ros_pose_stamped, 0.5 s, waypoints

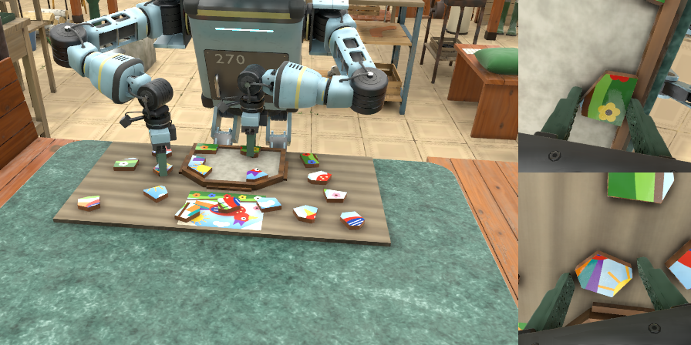R 451 -196 34, 0 0 -100, -93 -37 0, 71. L 339 43 47, 0 0 -100, -100 -1 0, 51. Base. Camera 1633 176 716, -86 -7 -50, -10 100 2
right_pose: {position: {x: 0.4506, y: -0.1960, z: 0.0341}, orientation: {x: 0.827, y: -0.562, z: 0.001, w: 0.001}}
right_gripper: {position: 0.0711}
left_pose: {position: {x: 0.3392, y: 0.0426, z: 0.0473}, orientation: {x: 0.712, y: -0.702, z: -0.001, w: 0.002}}
left_gripper: {position: 0.0510}
base: {forward: 0.0000, left: 0.0000, turn_left: 0.000}

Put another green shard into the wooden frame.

right_pose: {position: {x: 0.4503, y: -0.1958, z: 0.0337}, orientation: {x: 0.827, y: -0.562, z: 0.000, w: 0.001}}
right_gripper: {position: 0.0295}
left_pose: {position: {x: 0.3393, y: 0.0426, z: 0.0470}, orientation: {x: 0.712, y: -0.703, z: -0.001, w: 0.002}}
left_gripper: {position: 0.0610}
